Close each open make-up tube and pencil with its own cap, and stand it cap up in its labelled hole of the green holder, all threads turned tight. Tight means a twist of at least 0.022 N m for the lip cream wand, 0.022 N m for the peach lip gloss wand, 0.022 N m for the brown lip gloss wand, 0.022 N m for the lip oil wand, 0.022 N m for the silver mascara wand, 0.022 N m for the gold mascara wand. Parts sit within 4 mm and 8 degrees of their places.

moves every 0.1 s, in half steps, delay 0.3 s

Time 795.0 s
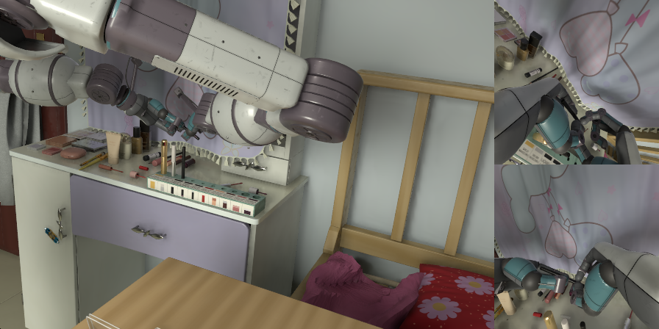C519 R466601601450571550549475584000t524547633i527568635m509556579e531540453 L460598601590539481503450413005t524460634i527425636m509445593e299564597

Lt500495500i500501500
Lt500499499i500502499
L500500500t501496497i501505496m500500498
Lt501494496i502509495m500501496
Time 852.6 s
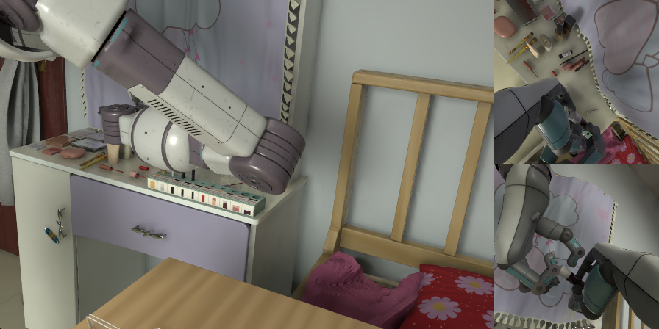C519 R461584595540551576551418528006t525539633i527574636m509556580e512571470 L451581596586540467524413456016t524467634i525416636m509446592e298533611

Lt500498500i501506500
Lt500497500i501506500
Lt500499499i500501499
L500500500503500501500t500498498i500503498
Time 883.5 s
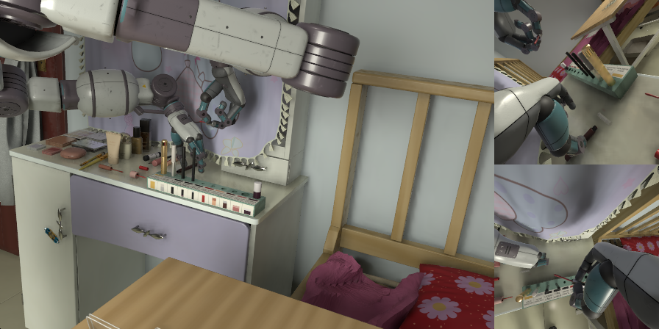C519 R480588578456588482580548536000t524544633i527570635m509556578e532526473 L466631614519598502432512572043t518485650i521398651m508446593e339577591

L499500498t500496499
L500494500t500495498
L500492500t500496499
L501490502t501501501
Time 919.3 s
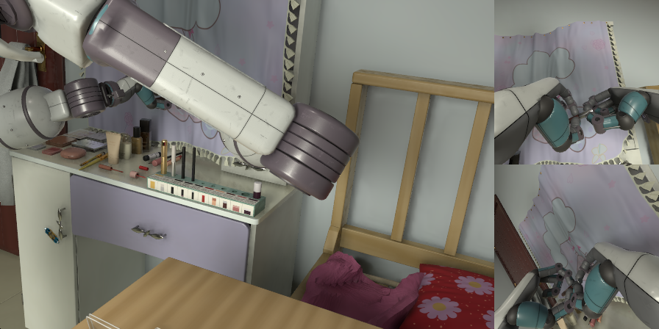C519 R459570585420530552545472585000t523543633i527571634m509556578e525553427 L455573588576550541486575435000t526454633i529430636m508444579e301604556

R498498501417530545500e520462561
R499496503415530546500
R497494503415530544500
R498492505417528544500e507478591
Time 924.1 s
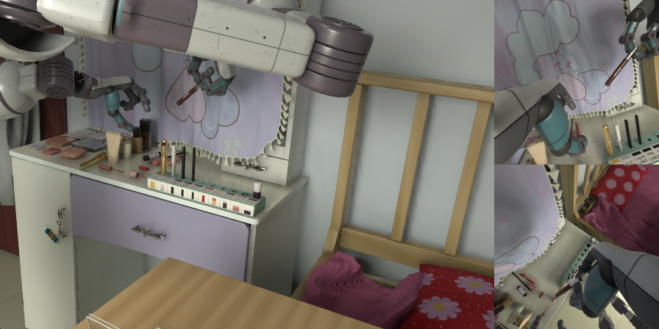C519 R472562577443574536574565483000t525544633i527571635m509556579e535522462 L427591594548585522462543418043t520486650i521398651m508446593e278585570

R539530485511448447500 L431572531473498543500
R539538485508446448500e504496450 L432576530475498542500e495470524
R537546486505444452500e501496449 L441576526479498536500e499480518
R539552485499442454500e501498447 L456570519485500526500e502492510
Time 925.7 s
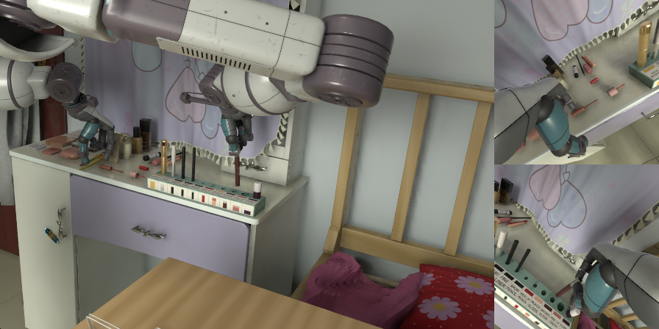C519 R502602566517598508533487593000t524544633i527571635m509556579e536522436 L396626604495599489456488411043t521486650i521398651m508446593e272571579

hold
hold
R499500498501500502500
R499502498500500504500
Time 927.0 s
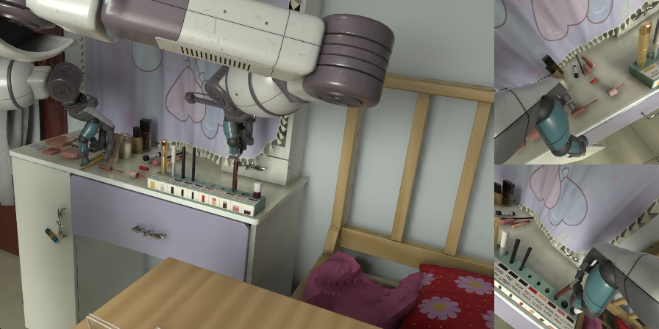C519 R502604565510599506534491594000t525544633i527572636m509556578e536522435 L396626604495599489456488411043t521486650i521398651m508446593e272572579

hold
R499502498
R499508498
R500512500
R500512500
R500512500
R500512500502500499500e500500504
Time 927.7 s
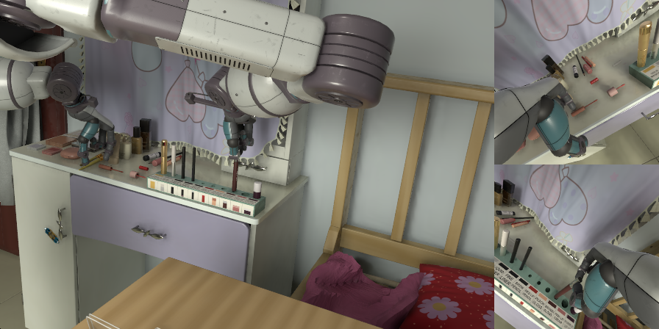C519 R502604565510599506534491594000t525544633i527572636m509556578e536522435 L396626604495599489456488411043t521486650i521398651m508446593e272572579

R500512500
R499510503
R498512501
R500512500
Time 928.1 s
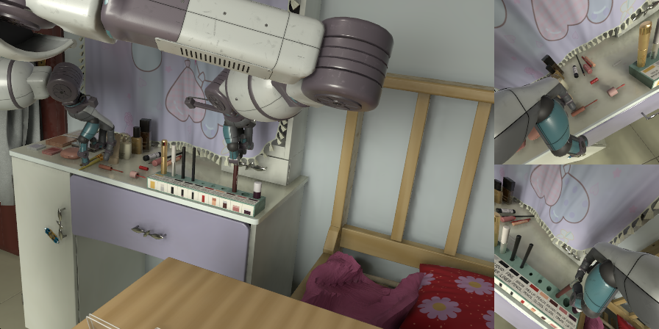C519 R502607565510599506534491594000t525544633i527572636m509556578e536523435 L396626604495599489456488411043t521486650i521398651m508446593e272572579

R500512500
R500512500
R500510500
R500508500
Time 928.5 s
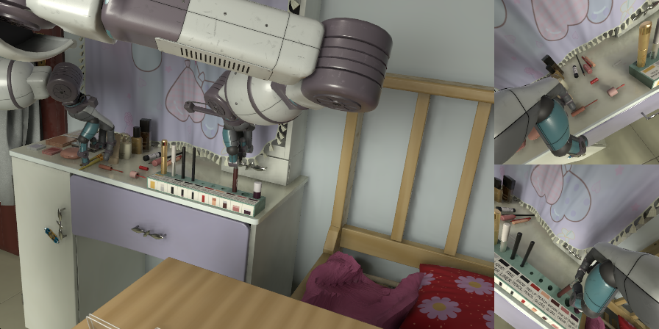C519 R502609565510599507534490594000t525544633i527572636m509556578e536524436 L396626604495599489456488411043t521486650i521398651m508446593e272572579

R500506500
R500504500
R500504500
hold
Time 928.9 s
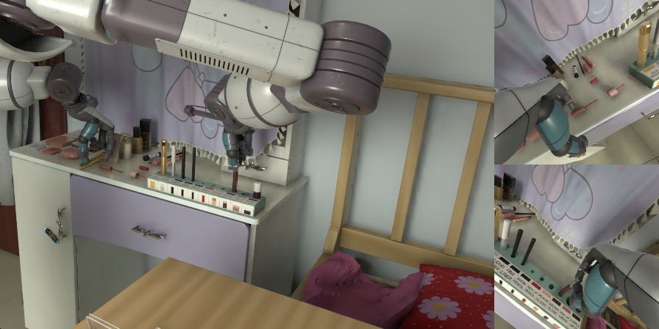C519 R502611565510599507534490594000t525544633i527572636m509556578e535525436 L396626604495599489456488411043t521486650i521398651m508446593e272572579

R500500500
Ri500495497m500500501
hold
Ri501495497
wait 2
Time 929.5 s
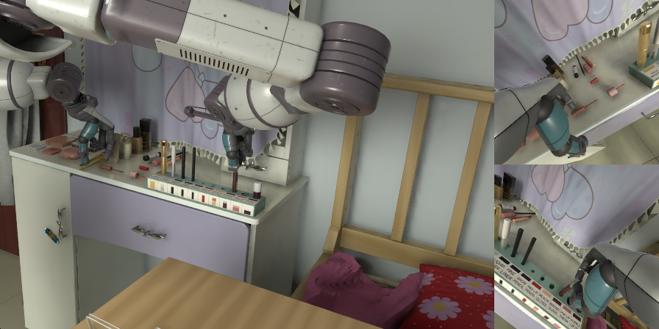C519 R502612565510599507534490594000t525544633i527572636m509556578e535525436 L396626604495599489456488411043t521486650i521398651m508446593e272572579

hold
Rt500502499i500498499
Rt500499500i499500500
Ri500501500
Rt500499500
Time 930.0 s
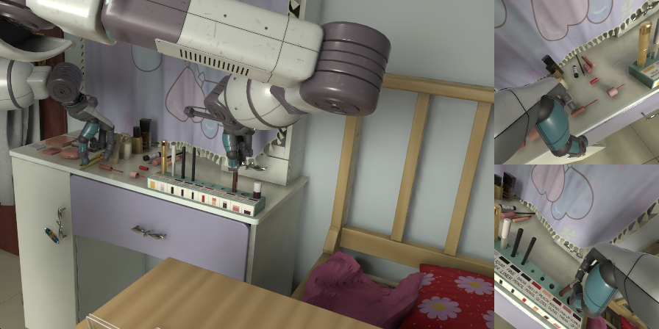C519 R502612565510599507534490594000t524543633i527572635m509556579e535525436 L396626604495599489456488411043t521486650i521398651m508446593e272572579

Rt500499500i500501500
Rt501498500i500502500
Rt500494500i499507499m500499502
Rt500494500m500499507
Rt499496500m500498509
Rt500499500i500501500m500499509
Rm500500507
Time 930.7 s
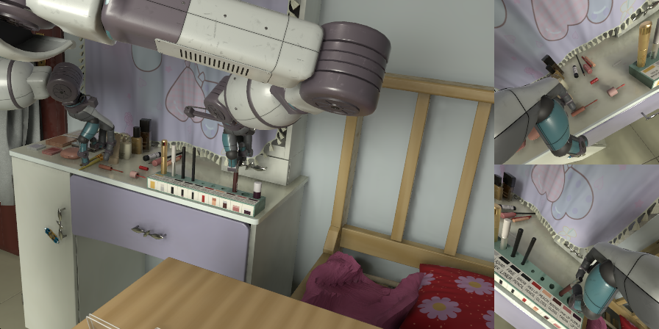C519 R502612565510599507534490594007t525539633i526577635m509555580e535525436 L396626604495599489456488411043t521486650i521398651m508446593e272572579

hold
Rm500501503
hold
hold
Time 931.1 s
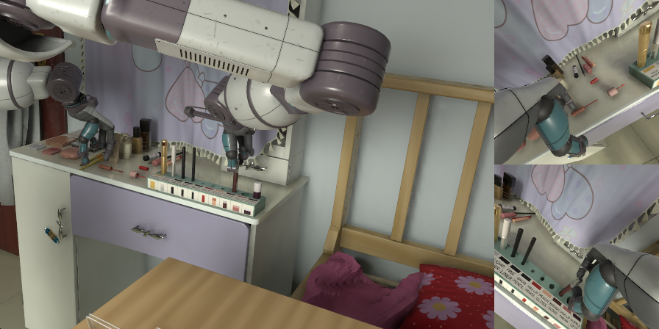C519 R502612565510599507534490594010t524536633i526580635m509554591e535525436 L396626604495599489456488411043t521486650i521398651m508446593e272572579

hold
L500504500
L502506499
L502510499
L500510500
L500510500
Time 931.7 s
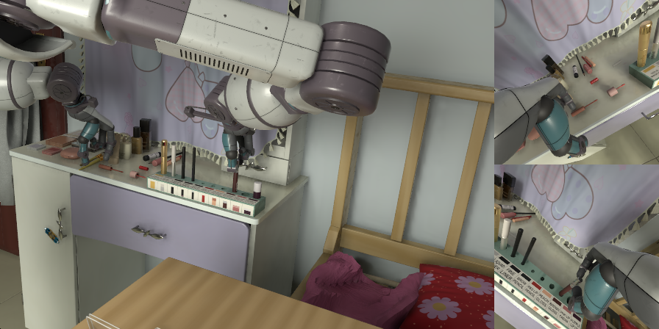C519 R502612565510599507534490594010t524536633i526580635m509555593e535525436 L396626604495599489456488411043t521486650i521398651m508446593e272572579

L500510500
L500508500
L498506501
L500504500
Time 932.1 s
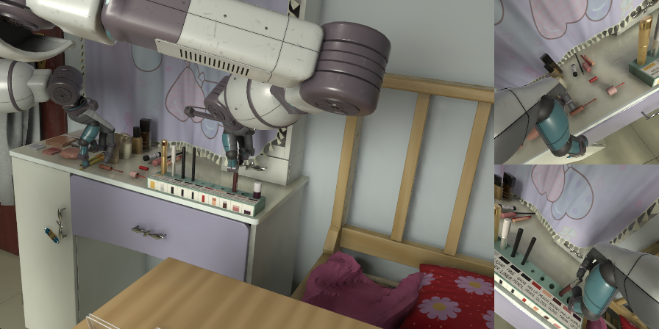C519 R502612565510599507534490594010t524536633i526580635m509555593e535525436 L396628604495599489455488411043t521486650i521398651m508446593e272572578

L500506500
L500506500
L500504500
L500500500
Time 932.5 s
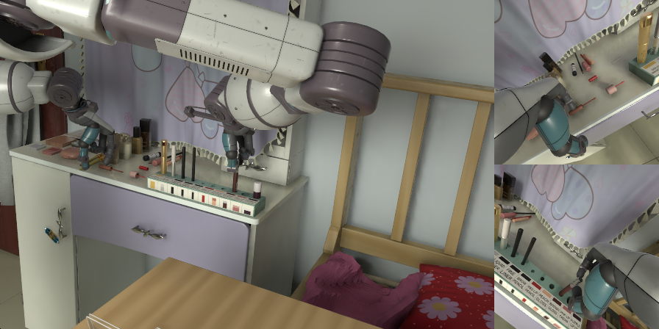C519 R502612565510599507534490594010t524536633i526580635m509555593e535525436 L396630604495599489455488411043t521486650i521398651m508446593e272573578

hold
hold
hold
hold
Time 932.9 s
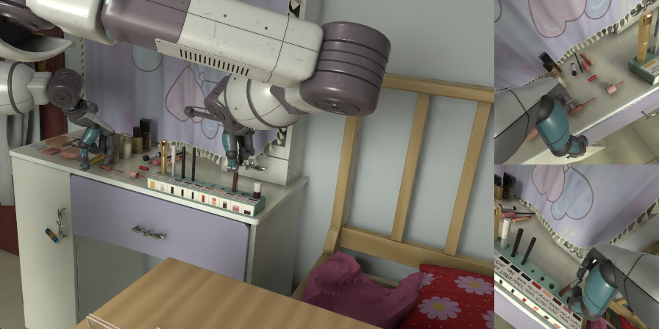C519 R502612565510599507534490594010t524536633i526580635m509555593e535525436 L396630604495599489455488411043t521486650i521398651m508446593e272573578

hold
L498500496
L496502495i501500501
L493502490
L491502484
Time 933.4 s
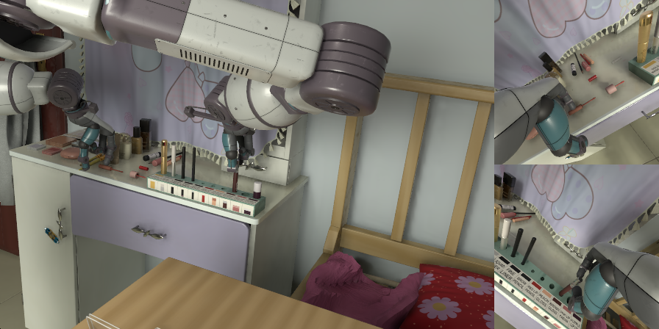C519 R502612565510599507534490594010t524536633i526580635m509555593e535525436 L396630604495599489455488411043t521486650i521398651m508446593e272573578

L490504478
L488504479
L489502481
L491502484i500500499
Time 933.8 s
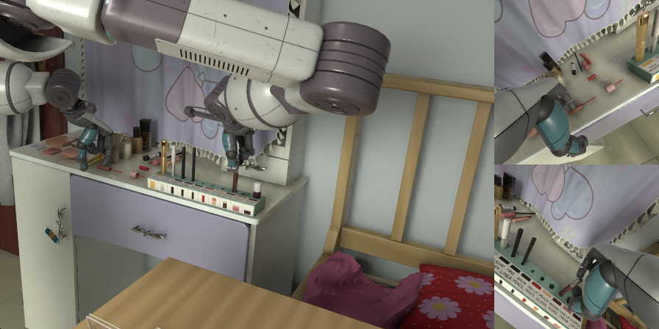C519 R502612565510599507534490594010t524536633i526580635m509555593e535525436 L395630602495599489455488411044t521486650i522398652m508446593e270573577

L494502487
hold
L498502496i499500500
hold
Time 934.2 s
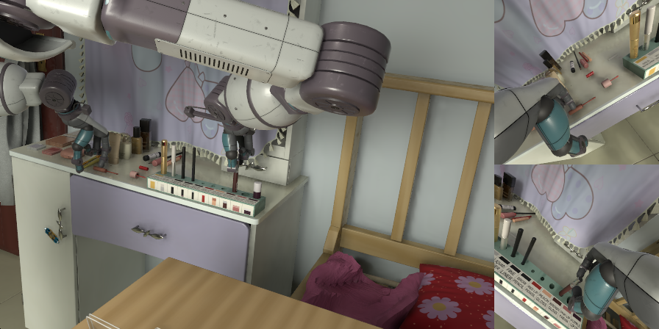C519 R502612565510599507534490594010t524536633i526580635m509555593e535525436 L394630599495599490456488411044t521486650i522398652m508446593e268573576

L500498500
L500494500
L500492500
L500492500
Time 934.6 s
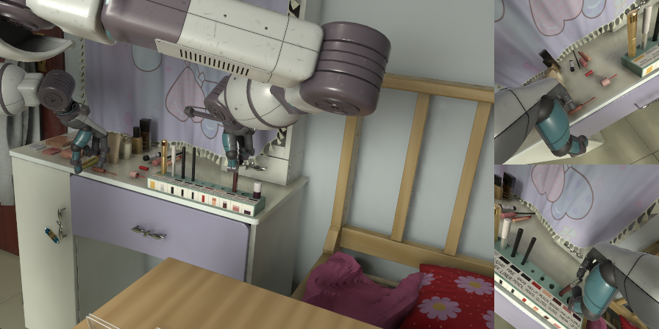C519 R502612565510599507534490594010t524536633i526580635m509555593e535525436 L393630598495599489455488411044t521486650i521398651m508446593e268573575

hold
hold
L502500499
hold
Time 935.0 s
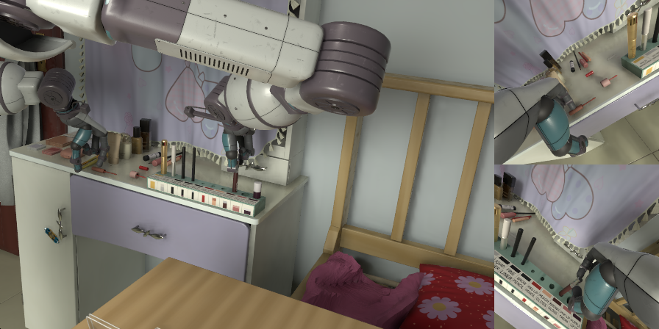C519 R502612565510599507534490594010t524536633i526580635m509555593e535525436 L393629598495599489456488411044t521486650i521398651m508446593e268572576

hold
L501500502t500498497i501504494
L500500504502498499500t502494490i503507489
L501498508t502491484i503509485
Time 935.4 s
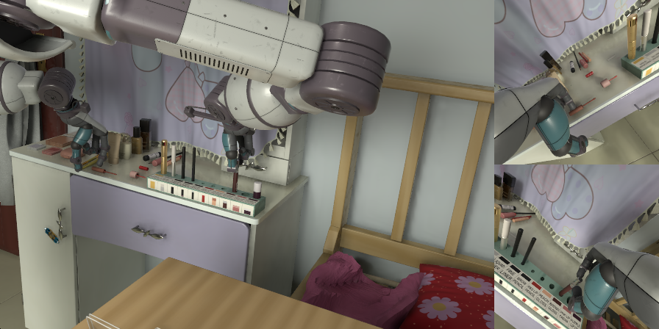C519 R502612565510599507534490594010t524536633i526580635m509555593e535525436 L393629598495599489456488411044t521486650i521398651m508446593e268572576

L502500510504498498500t502490487i502509490
L506500513505496498500t501490492i501509495
L506500515507496497500t501490497i502510499
L505498517507496497500i501506500
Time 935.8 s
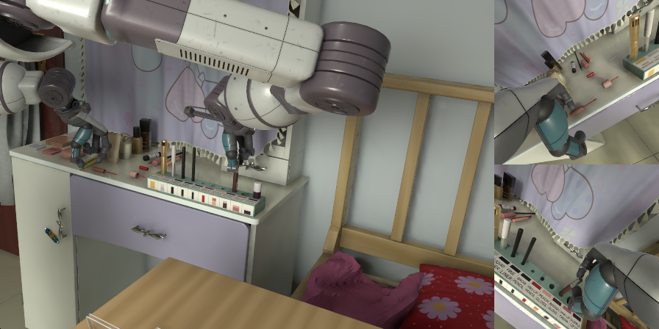C519 R502612565510599507534490594010t524536633i526580635m509555593e535525436 L393628599495599490456489411031t523478638i524407638m508446593e268573576

L505498517505496498500i500505500
L505500515505496498500t500499500i500504500
L506500515505496498500
L504500514505496498500t500498500
